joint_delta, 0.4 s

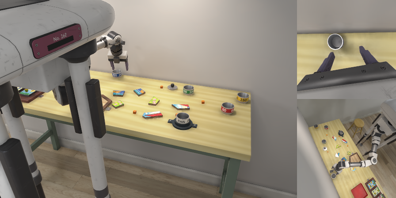R joints -51 82 80 78 -68 -82 142, 906 157 81, 34 7 -94, 23 -97 1, 78. Torso joints 606. Base. Camera -368 -522 663, 81 31 -49, 35 -94 -1

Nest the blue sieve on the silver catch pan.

R494498499501505506500500
